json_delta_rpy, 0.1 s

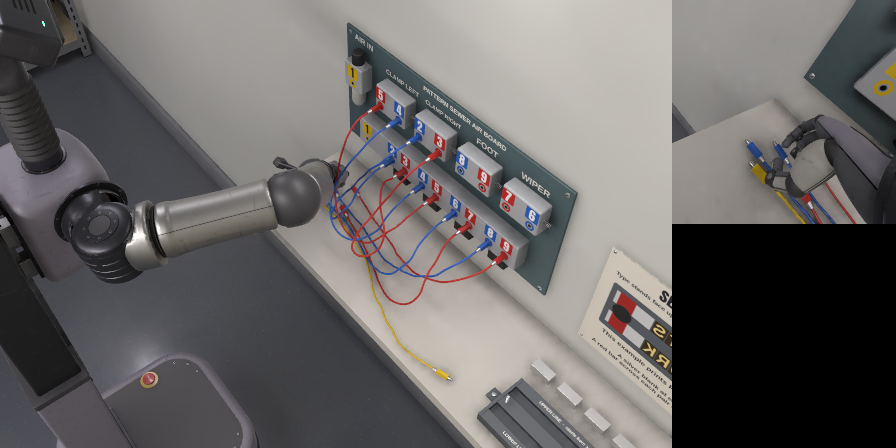R 556 -22 33, -7 30 -95, 97 22 0, 9, tips 14 24 90, 14 55 92, 5 36 62, -9 34 55. Base. Camera -62 -953 1269, 36 52 -77, 80 -60 -4

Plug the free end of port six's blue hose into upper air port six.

{"arm": {"position": {"x": -1.0, "y": 9.9, "z": -4.9}}}
